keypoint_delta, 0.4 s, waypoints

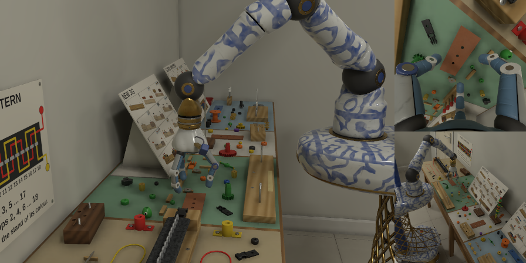R -21 431 1035, 0 100 0, -99 0 12, 79, tips 0 -48 147, 41 24 147, -41 24 147. Base. Camera 503, 0 27 96, 100 1 0

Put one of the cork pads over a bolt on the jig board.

R497552499505499499496500500t500500500i500500500m499500500 B500500500
